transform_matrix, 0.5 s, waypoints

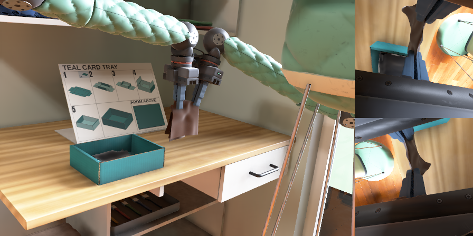R 585 -219 992, 5 34 -94, 99 -13 0, 3. L 595 -145 990, 1 -1 -100, -99 13 -1, 3. Base. Camera -83 670 1221, 62 -74 -25, -75 -65 7
right matrix: 0.121 0.992 0.048 0.585 0.933 -0.130 0.337 -0.219 0.340 0.004 -0.940 0.992; gripper: 0.003
left matrix: -0.127 -0.992 0.006 0.595 -0.992 0.127 -0.006 -0.145 0.006 -0.007 -1.000 0.990; gripper: 0.003
base: 0.000 0.000 0.000

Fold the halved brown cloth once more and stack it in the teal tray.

right matrix: 0.110 0.993 0.044 0.552 0.934 -0.119 0.336 -0.162 0.339 0.004 -0.941 0.994; gripper: 0.000
left matrix: -0.125 -0.992 0.004 0.562 -0.992 0.125 -0.004 -0.086 0.003 -0.004 -1.000 0.991; gripper: 0.001
